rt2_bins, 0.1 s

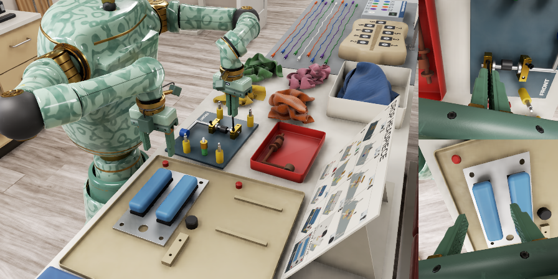R 372 -223 141, 0 1 -100, 100 0 0, 64. L 459 58 112, -1 1 -100, -98 21 1, 4. Base. Camera 881 -895 737, -39 72 -57, 90 44 -6

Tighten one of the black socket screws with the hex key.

0 128 128 128 128 128 128 107 127 128 128 129 128 83 255 128 128 128
